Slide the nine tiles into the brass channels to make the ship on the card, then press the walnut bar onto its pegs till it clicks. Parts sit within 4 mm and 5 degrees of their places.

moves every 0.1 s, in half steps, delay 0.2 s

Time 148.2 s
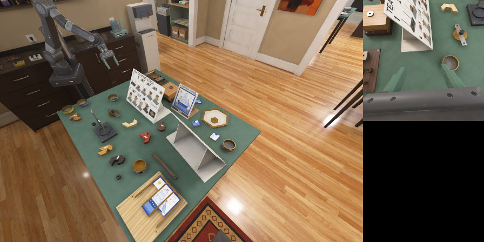C547 R350662564544579457430500429075e252560596

B468556476
B470554477
B472552478
B473549479
B475545480
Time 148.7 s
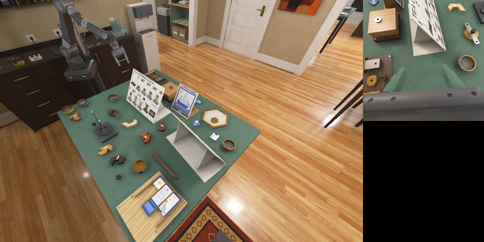C547 R370662574540579453424500435075e274560614

B476541482
B478538484
B480535485
B483531487
B485527488
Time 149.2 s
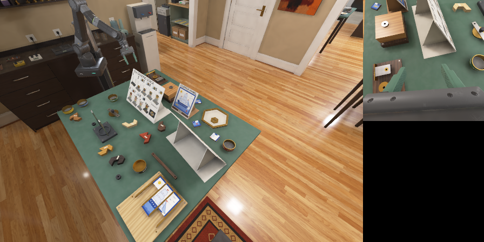C547 R385662580536579450419500441075e292560627

B487523490
B489519492
B491515494
B494510495
B496506497
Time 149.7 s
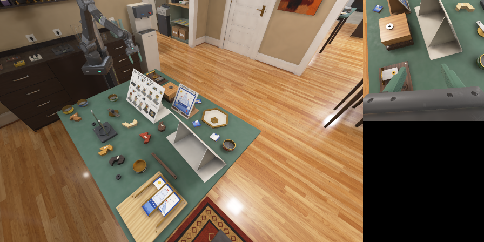C547 R394663583534579449417500444075e302560633

hold
B498503499
B495505496
B490509493
B486513491
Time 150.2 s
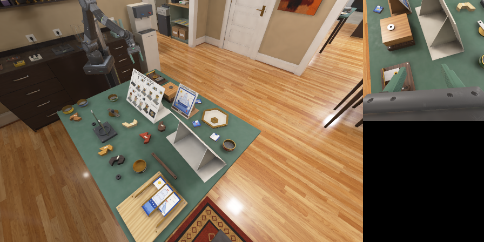C547 R396662584534579449417500445075e304560634

B483517489
B480521487
B476524484
B473527482
B470530480
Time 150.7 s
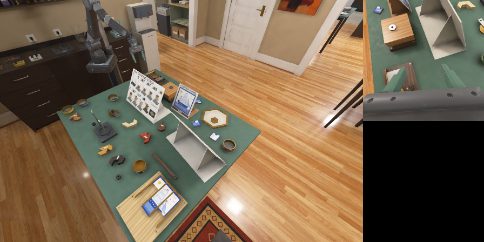C547 R400663587532579447414500448075e311560643

B467533478
B464536476
B462539474
B459542472
B457544471
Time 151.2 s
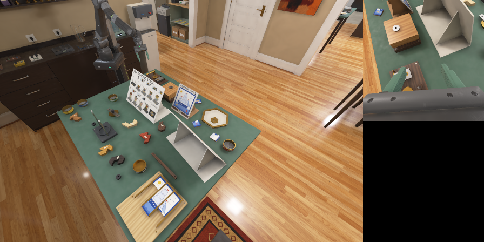C547 R410663594527579445410500456075e326560657

B455546470
B454548469
B452549467
B451551466
B450552466
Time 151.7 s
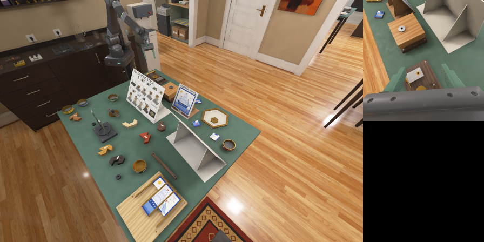C547 R424663602521579442406500466075e348560674

B449553466
B448553465
B448554464
B448554464
B448554465
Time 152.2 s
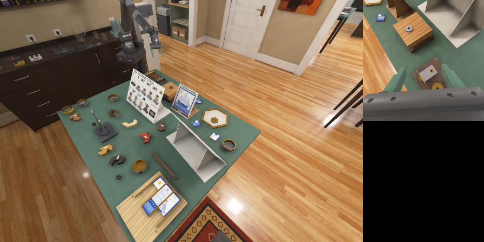C547 R440663609513579440402500479075e375560690

B449553466
B450552466
B450551466
B451550467
B453549468
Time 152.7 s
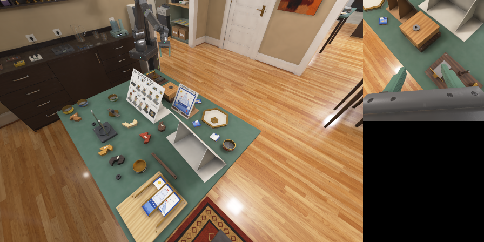C547 R458663613505579439400500492075e404560703

B455547469
B457545470
B459542472
B461540474
B463537475
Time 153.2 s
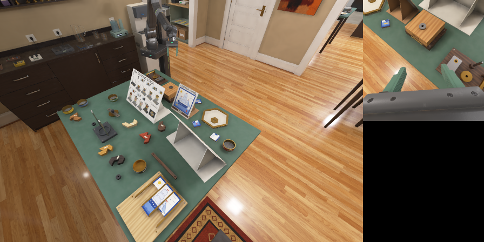C547 R475662616498579438400500504075e431560711

B465534477
B468531479
B472529481
B476525483
B479522485
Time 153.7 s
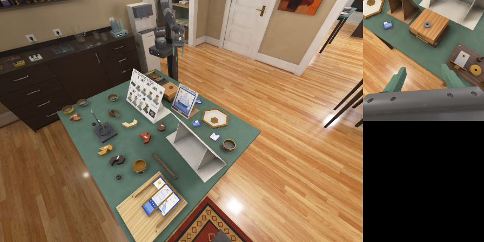C547 R487662616492579439401500512075e451560714

B481518488
B485515490
B489511493
B493507495
B496503497
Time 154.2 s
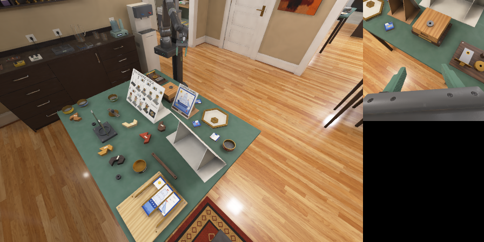C547 R494662616489579439401500517075e461560716

B498502499
B499505499
B499509497
B498514496
B497519494
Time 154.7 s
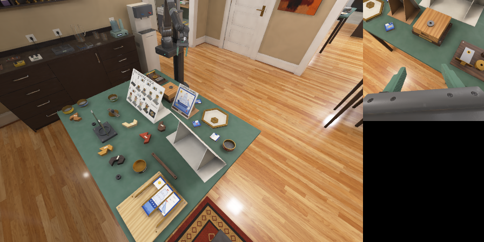C547 R495662615489579439402500518075e464560715

B496524493
B495528491
B494532490
B494536489
B494540487
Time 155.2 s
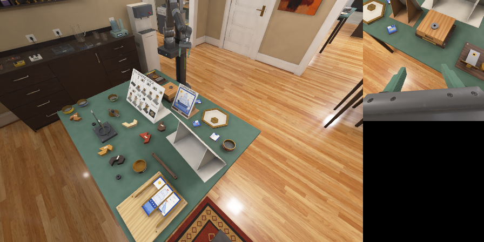C547 R501663607487579440402500521075e474560707

B493544486
B492548485
B492552484
B491555483
B491558482
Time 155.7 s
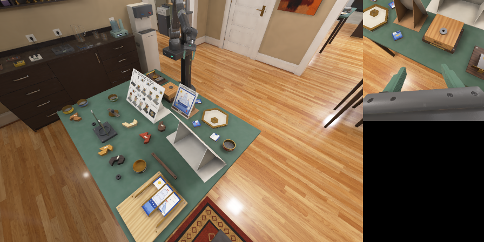C547 R513663593484579440403500526075e491560693

B490561481
B490563480
B490566479
B490568479
B489570478
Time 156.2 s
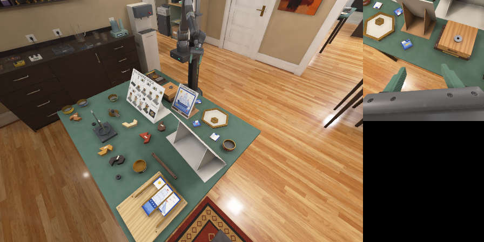C547 R528663571480579442405500533075e513560673

B489571478
B489572477
B489573477
B488574477
B488575477
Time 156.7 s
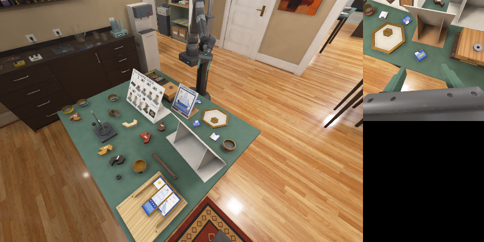C547 R543663545475579444409500540075e537560647

B489575477
B489574477
B489573477
B489573477
B489572477
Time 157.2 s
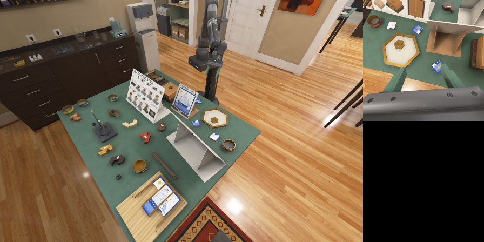C547 R556663516470579446412500548075e560560618

B489570478
B489568479
B489566479
B490564480
B491562481
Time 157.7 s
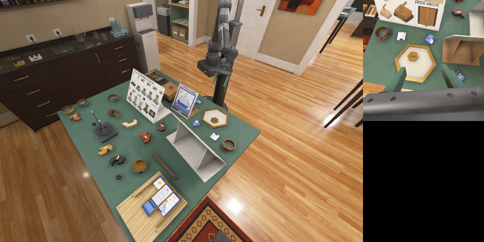C547 R567663488466579449417500555075e579560590

B491559482
B491556482
B491553483
B492549485
B493545486
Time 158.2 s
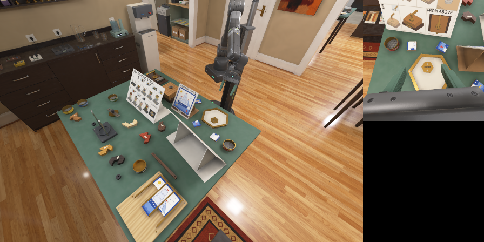C547 R574663463462579451421500561075e593560565

B493541487
B494538488
B495534490
B495529491
B496524492
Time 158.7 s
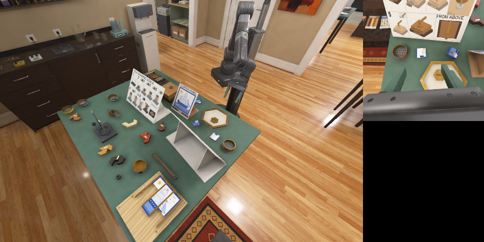C547 R578662445460579453424500565075e601560546

B496520493
B497516495
B498511497
B499506498
hold
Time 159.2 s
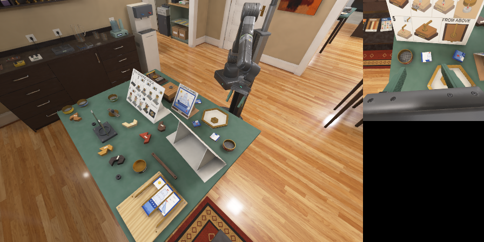C547 R579663436459579454426500567075e605560538

hold
hold
hold
R489528493
R473558484
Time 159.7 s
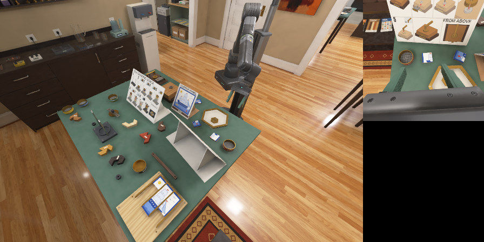C547 R579662436459579454426500567075e605560538

R462582477
R459590474500498500500
R459596474
R459596474
R461594473499498498500
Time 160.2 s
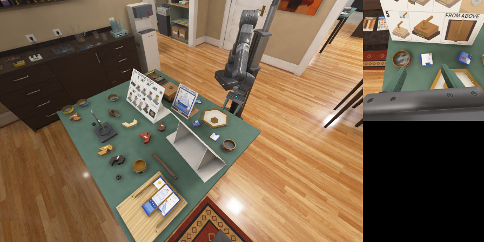C547 R571682430459579455425500567075e598571523

R462588475
R468570482500500500500
R479548488
R490524495500500500500
hold
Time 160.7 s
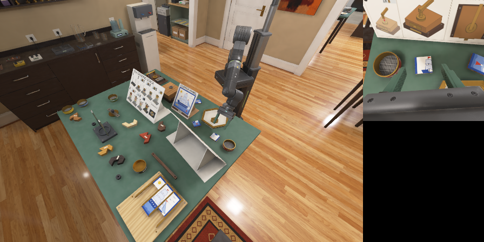C547 R561705423460580455425500566075e590586510

hold
hold
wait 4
R494526489
R487554475
R486562473
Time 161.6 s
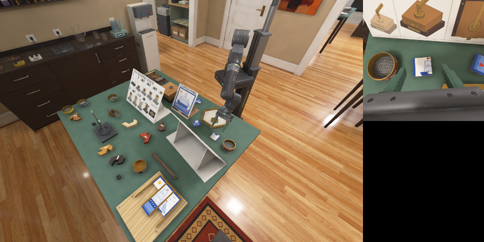C547 R560707423460580455425500566075e589589508

R490552482
R493542492498498501500
R496536495
R499520498
hold
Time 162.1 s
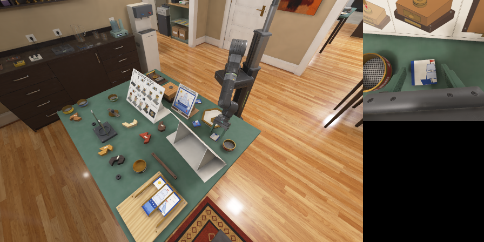C547 R557723417460580454425500566075e586601501

R501496502500500500500
hold
hold
R501498502500500500476
hold
